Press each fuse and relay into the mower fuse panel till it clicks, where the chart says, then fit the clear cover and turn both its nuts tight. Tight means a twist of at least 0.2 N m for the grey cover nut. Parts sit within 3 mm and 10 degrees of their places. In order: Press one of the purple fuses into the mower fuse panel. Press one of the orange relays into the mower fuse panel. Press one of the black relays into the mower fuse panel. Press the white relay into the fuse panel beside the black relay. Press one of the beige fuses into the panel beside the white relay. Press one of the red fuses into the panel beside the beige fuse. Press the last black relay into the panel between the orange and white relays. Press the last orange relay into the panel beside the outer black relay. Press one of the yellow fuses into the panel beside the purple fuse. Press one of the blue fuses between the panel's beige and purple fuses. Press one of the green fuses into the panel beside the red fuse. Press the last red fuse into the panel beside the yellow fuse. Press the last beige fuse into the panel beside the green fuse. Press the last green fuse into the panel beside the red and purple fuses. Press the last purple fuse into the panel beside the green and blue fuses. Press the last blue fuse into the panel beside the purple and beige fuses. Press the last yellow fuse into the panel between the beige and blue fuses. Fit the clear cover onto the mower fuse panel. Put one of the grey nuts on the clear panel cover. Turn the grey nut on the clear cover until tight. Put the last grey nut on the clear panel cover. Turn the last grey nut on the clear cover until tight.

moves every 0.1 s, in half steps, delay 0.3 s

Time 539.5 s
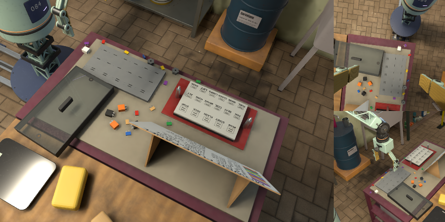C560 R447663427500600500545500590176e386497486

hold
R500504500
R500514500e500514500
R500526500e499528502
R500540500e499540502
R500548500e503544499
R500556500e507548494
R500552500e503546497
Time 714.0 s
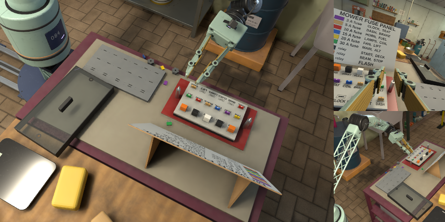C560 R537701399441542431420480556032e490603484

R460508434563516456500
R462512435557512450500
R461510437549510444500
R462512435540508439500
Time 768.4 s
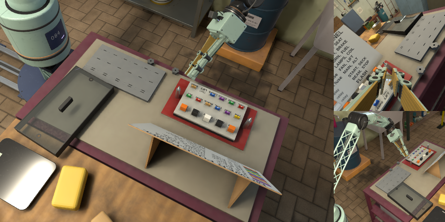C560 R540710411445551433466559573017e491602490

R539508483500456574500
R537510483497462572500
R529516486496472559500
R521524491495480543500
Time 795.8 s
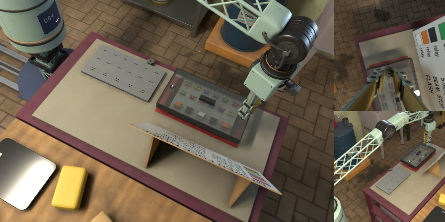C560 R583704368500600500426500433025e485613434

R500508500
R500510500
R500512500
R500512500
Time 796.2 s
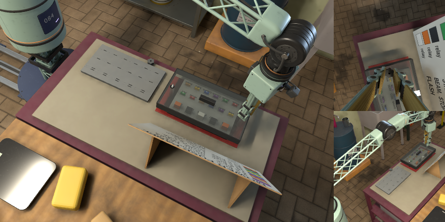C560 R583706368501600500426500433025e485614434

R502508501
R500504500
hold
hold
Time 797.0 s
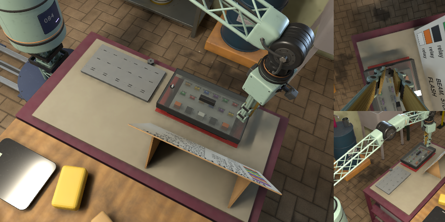C560 R583708368500600500421500439025e485615434

R502502501500588500500
R502502501500586500500
R500502500500586500500
R500502500500588500500
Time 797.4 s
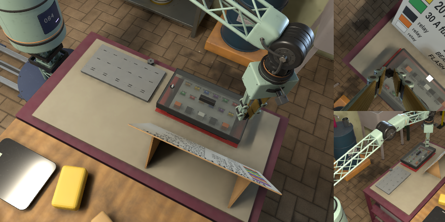C560 R583708369500600500400500497025e485614434

R502502501500588500500
R502502501500586500500
R502502501500586500500
R502502501500586500500
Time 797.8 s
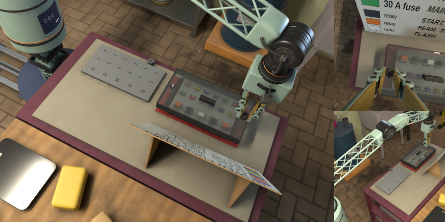C560 R583708369500600500417500556025e485614434

R502502501500586500500
R502502501500586500500
R502502501500586500500
R502502501501586498500
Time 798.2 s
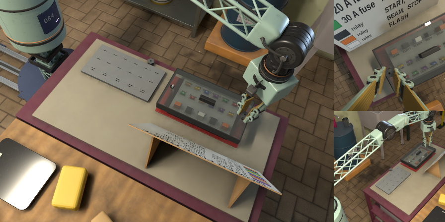C560 R583708369500600499465501594025e485614435

R502502501501586498500
R502502501500586500500
R502502501500588500500
R502502501501588498500
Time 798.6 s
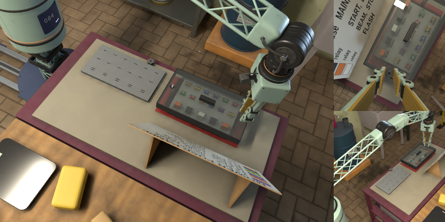C560 R583708369500600499526501597025e486614435

R503502499501586498500
R503502499500586500500
R503502499501586498500
R502502501501588498500
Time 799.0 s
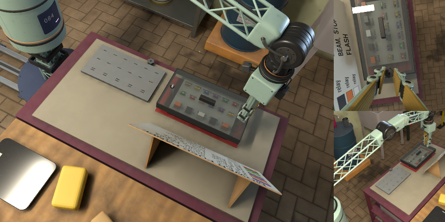C560 R583708369500600499573501568025e486615434

R503502499500588500500
R503502499500586500500
R503502499501586498500
R503502499500586500500
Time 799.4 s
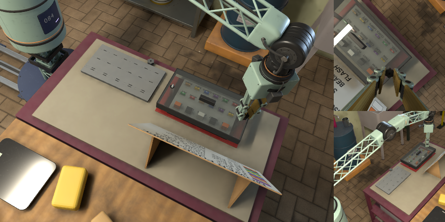C560 R583708368499600500600501505025e486617434

R503502499500586500500
R503502499500586500500
R501502498500586500500
R501502498498586499500
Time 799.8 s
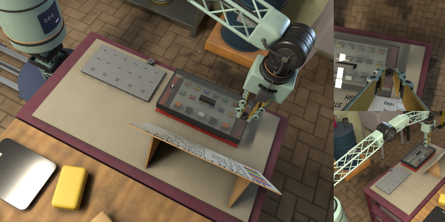C560 R583708368499600500584501446025e486617434

R501502498500586500500
R502502501500588500500
R500502500500588500500
R500502500500586500500
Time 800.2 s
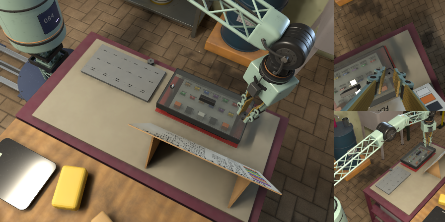C560 R583708368500600501537501407025e486617434

R501502498500586500500
R500502500500568500514
R500502500500536500500
hold
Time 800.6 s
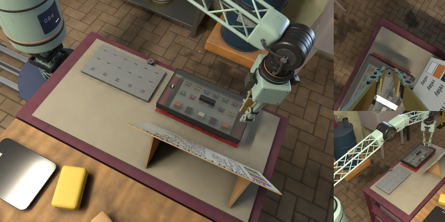C560 R583708368500600501476500403025e486616434

hold
R500500500
hold
R500500500500482500500
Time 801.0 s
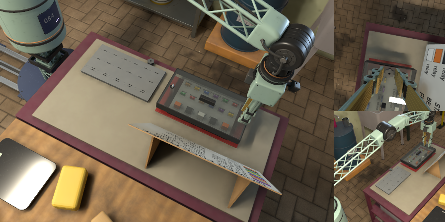C560 R583709368500600500461500408039e486616434

R500498500500448500500
R500498500500422500500
R502500501500414500500
R502500501500414500500
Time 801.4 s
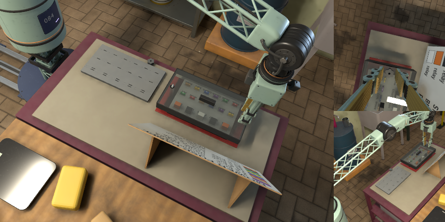C560 R583708368500600500476500403039e486616434

R500498500500414500500
R500498500500414500500
R500500500500414500500
R500502500500414500500
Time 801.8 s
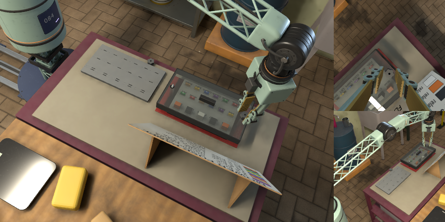C560 R583708369500600500537501407039e486617434

R500500500500414500500
R500498500500416500500
R500500500500414500500
R500500500500414500500
